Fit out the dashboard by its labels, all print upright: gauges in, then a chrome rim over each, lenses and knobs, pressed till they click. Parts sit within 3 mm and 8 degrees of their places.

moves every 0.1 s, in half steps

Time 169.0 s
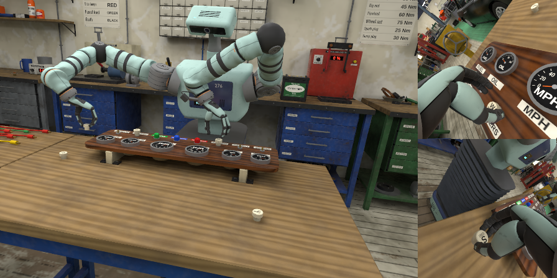C518 R385580521499600500598501517019t513524604i520556605m505555605e379512580 L512573484500600501408500540041t513487604i520434606m506434605e549491479

R615456470500504500500 L534498390500510500500
R622462467499504498500 L536504378498512501500
R614472468499504498500 L535506375498512501500
R599484474501504497500 L535506375498512501500
R569494484 L537510376498514501500
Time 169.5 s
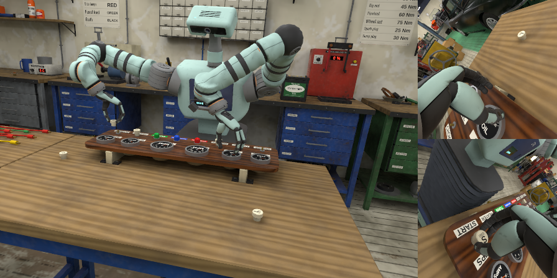C518 R414573512498600500599502514019t513524604i520556605m505555605e379511576 L521575450500600502413499550041t513488604i520434606m506434605e561492477

R538502492499502496500 L537512376498514501500
R516502498 L537514376496512501500
L537516376496512500500
L535518375496512500500
L536520377498512501500
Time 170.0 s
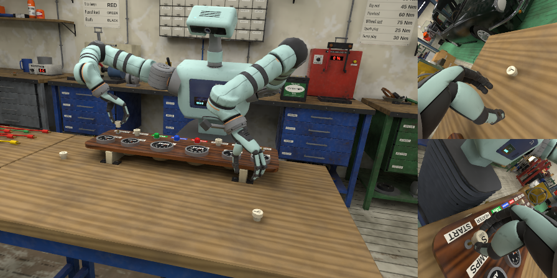C518 R417574512500600500599500513019t513524604i520556605m505555605e379512574 L531580415500600501419499559041t513488604i520434606m506434605e565501472

L534522388498512501500
L528522407496510501500
L517522440496508501500
L510520470
L505512492
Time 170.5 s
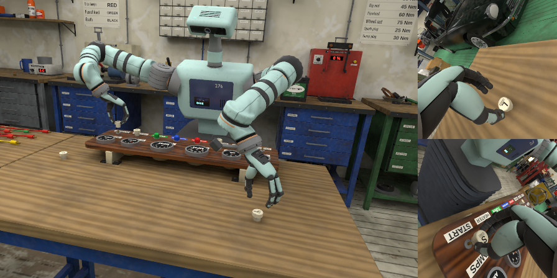C518 R417574512500600500599500513019t513524604i520556605m505555605e379512575 L536586397500600501423499564041t513488604i520434606m506434605e562514468

hold
hold
L503498501
R503498501 L503502501
R502504499504498500500 L500522504
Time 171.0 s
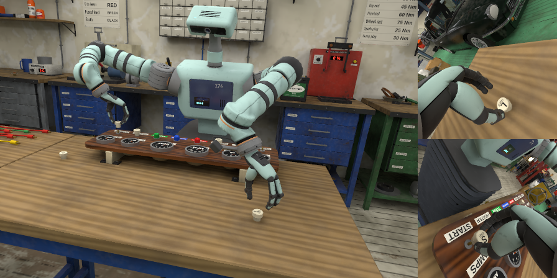C518 R417574512500600500599500514019t513524604i520556605m505555605e379512574 L536587397500600500423500564041t513488604i520434606m506434605e562515467

R499510496508496499500 L500542506498498501500
R499512496 L501538504
R502512499 L501522502
R503514503 L501506504
R501516504 L503500503
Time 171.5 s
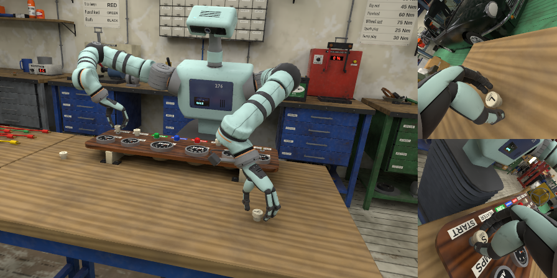C518 R416578511501600504599499515019t513524604i520556605m505555605e378513571 L535595397500600500423500564041t513488604i520434606m506434605e561519466

R501508504
R503500501
hold
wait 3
L501496504
L502496506
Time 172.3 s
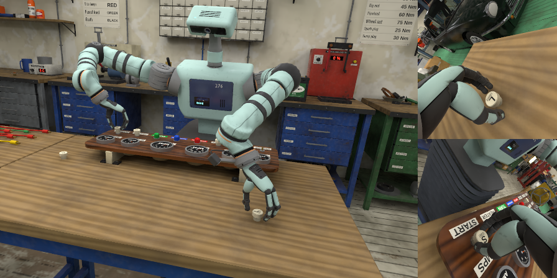C518 R416579511500600503599499515019t513524604i520556605m505555605e378513571 L535595397500600500423500564041t513488604i520434606m506434605e561520466

L503496503
hold
hold
Rt501511497i499494498m500495498 L503496503499500498500t500497500i500504500m500503500
R503496501t500504499i500498499m500498499 Lt500491500i500510500m500509500
Rt500499500i500501500m500501500 Lt500488500i500513500m500512500
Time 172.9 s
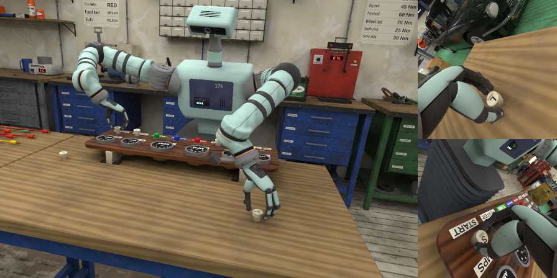C518 R416579511500600503599499515020t513523604i521556605m505555605e378513571 L536595397501600499423501564031t513483604i520439606m506439606e561519466

R503498501t500499500i500501500m500501500 L501498504t500488500i500507500m500511500
Rt500498500i500502500m500502500 Lt500497500i500506499m500506499
R501496502t500498500i500502500m500502500 L503496501t500499499m499501499
R501494502t500494500i500506500m500507500 L503496501t500493498i499507498m499504498
R503490501t500494500 L501494504t501487496i499507498m499504498
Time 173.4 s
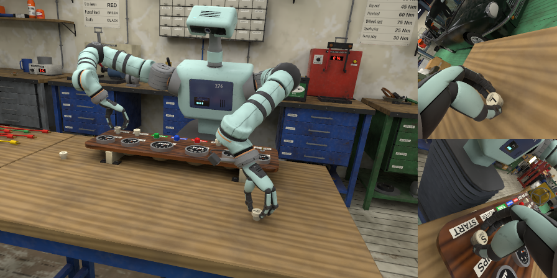C518 R416579511500600503599499515029t513519604i521561605m505560605e378513571 L536595397500600500423501564021t513479604i520446605m505445605e561519466

R501482502 L503486503
R496474501 L503478501t502487496i499507498m500505498
R482480498496500501500i499500500 L503470501t501488497i499508498
R469492497494500502500 L503468503m500506498
R478496500 L501480504t501487497
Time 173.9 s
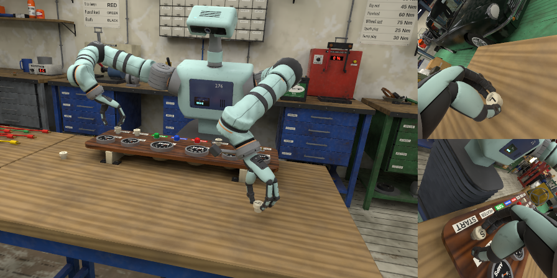C518 R411575510500600501599500515035t513516604i520563605m505564605e378512573 L536589398500600499423501564019t512478604i521446605m505446605e561516467

R494496502498500501500
Lt502486496
Li498508497
Lt502485496
R503498501 Li498509497m500506498
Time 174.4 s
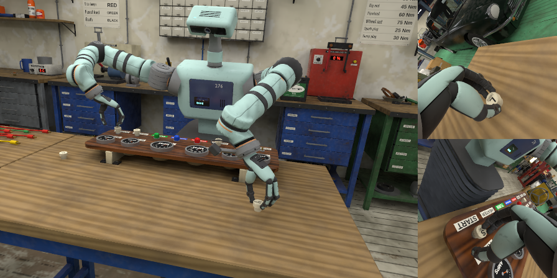C518 R411575510500600500599500515035t513516604i520563605m505564605e378512573 L536589398500600499423501564019t513478604i520446605m505446605e561515467

R501504502
R500516500 Lt502484496
R499522498 Lm500507498
R497522499 Lt502484495i498510497
R496526500i500501501 Lt502483495
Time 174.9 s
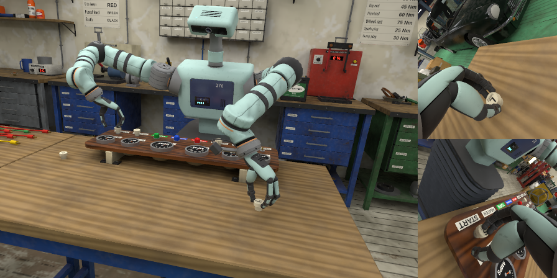C518 R411577511501600501599499515034t513516604i520562604m505562604e378512572 L536588398500600499423501564019t513477604i520446605m505446605e561515467

R493526498m500502502 L497500499502500499500
R495512498499500503500i500503502 L497498499
R498492501m500503502
R501482502i500503502m499503502
R503484503
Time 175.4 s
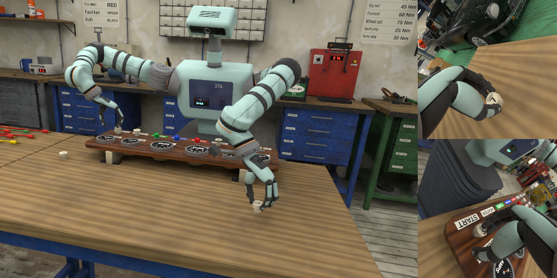C518 R411576510501600501599499515037t513516604i520565606m505565606e378512573 L535589397501600500423500564019t513477604i520446605m505446605e561516467

Ri500499500m500499500
hold
Ri500499499
R496490495500496500500t500497500i500502499m500502499 L501490508500496500500
R489480487500486500500 L502474521500488500500
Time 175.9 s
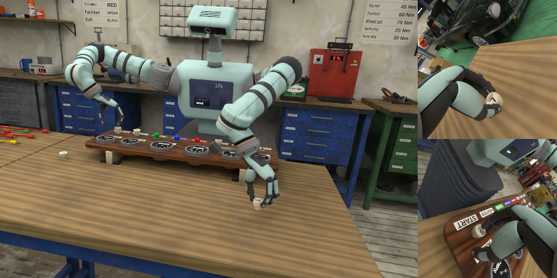C518 R410574510500600500598500518038t513514604i520565605m505564605e378512573 L536587399501600500421501562019t513477604i520446605m505446605e561515467

R472480466500466500500 L502464549500474500500
R444490440499440503500m500501500 L501462585499454503500
R424506416499420503500e506524360 L501462613501436502500
R415522402500410500500e526520342 L501464629503426501500
R415530404501410502500 L501468635502422499500
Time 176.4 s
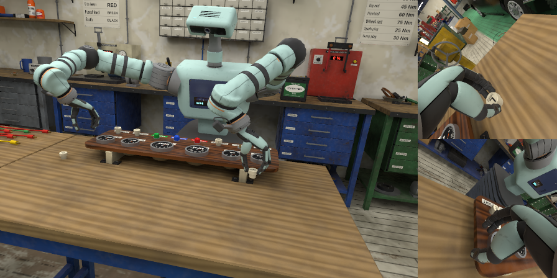C518 R391577489502600500566499575041t513513604i520566605m505566605e379517544 L535577426499600499401499513019t513477604i520446605m505446605e564501472

R423532412499416503500 L503468639502420499500
R442530435497434503500 L503470639504420500500
R466532464498458505500 L501476639504422500500
R483528485500480504500 L499484640504422500500
R494514496 L501494639504422500500
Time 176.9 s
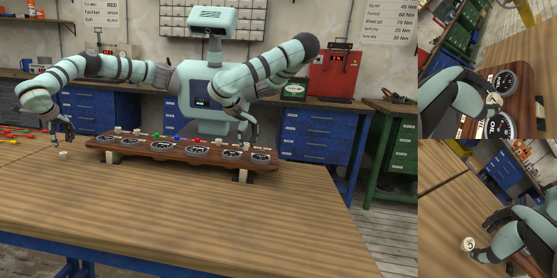C518 R380585476501600501529499596041t513513604i520566605m505566605e390521521 L534572463499600498418498443019t513477604i520446605m505446605e574497475

R500502500499498503500 L502500630504424500500
L501504618504432500500
L501506592504448500500
L502506555504468500500
R501496502498500501500 L501504525503484501500
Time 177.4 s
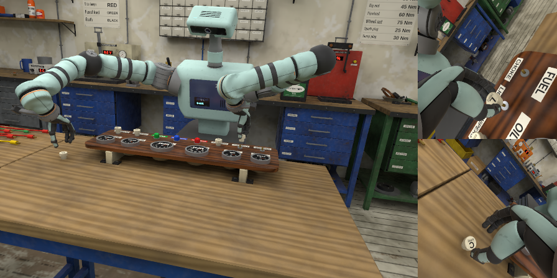C518 R380586476500600500529500596041t513513604i520566605m505566605e390521521 L535573487500600499453499412019t513477604i520446605m505446605e588505474

hold
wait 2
L501498504
hold
hold
R504496505
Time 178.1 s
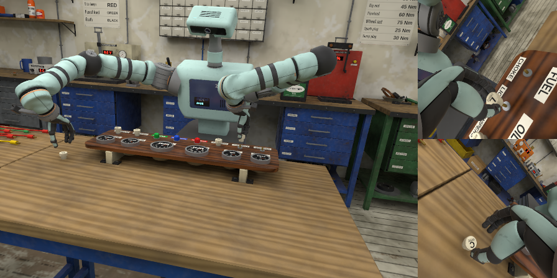C518 R379586476500600500529500596041t513513604i520566605m505566605e390521521 L534573487500600500454500411019t513477604i520446605m505446605e589506474

hold
hold
hold
R503524501 L501506502500496500500
R503548501 L499516503500494500500
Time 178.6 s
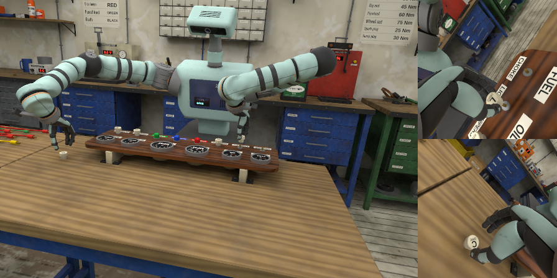C518 R380590476500600500529500596041t513513604i520566605m505566605e390522521 L534575487500600500456500410019t513477604i520446605m505446605e589506474

R501540502 L498516501
R501522502 L501514502
R503508503 L503516503
L503516503
L503508501
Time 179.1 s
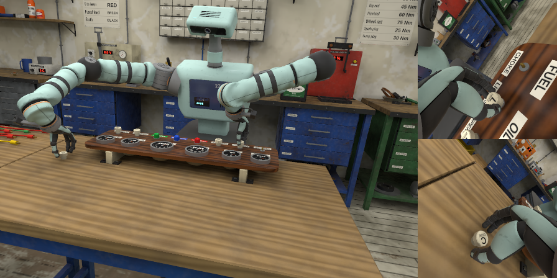C518 R380595476500600500529500596041t513513604i520566605m505566605e390526520 L534580487500600500456500410019t513477604i520446605m505446605e588509473

L501502502
hold
hold
Rt500503500i500497500m500497500 L503500501t501487496i499507498m500505498
R501494504t500509500i500492500m500492500 L503498501t500496499i500503499m500502499
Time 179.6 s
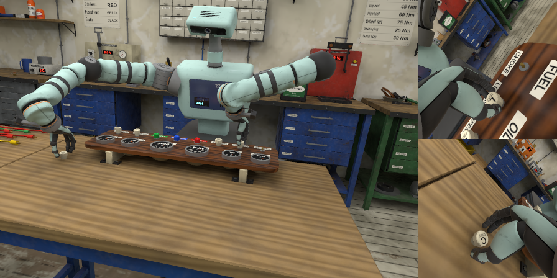C518 R380595476500600500529500596039t513514604i520565605m505565605e390526520 L534580487500600500456500410019t513478604i520446605m505446605e588509473

Rt500512500i500488500m500488500 L501500502t500501500i500499500m500499500
R503498501t500511500i500489500m500489500 Lt500501500i500499500m500499500
R503498501t500501500i500499500m500499500 Lt500502500i500498500m500498500
Rt501506499i499498499m500498499 L503498501t500502500i500498500m500497500
R501494502t501513496i499496498m500496497 L503496501t500505500i500493500m500493500
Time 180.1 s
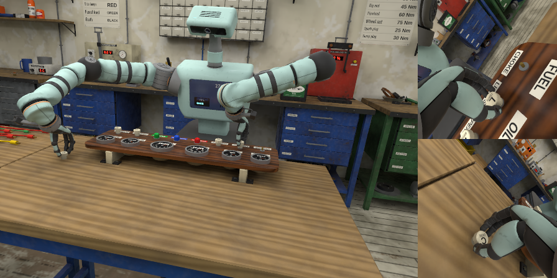C518 R380594476500600500529500596022t513522604i520556605m505557605e390526520 L534580487500600500456500410025t513481604i520443605m505443605e588510473

R503492503t502516495i499493498m500493497 L501492502t500506500i500493500m500493500
R503484503t501514496 L500480500t500504500
R503478503t501514496i499491498m500492498 L499470496
R503472503 L491478482
R503470503 L484492470
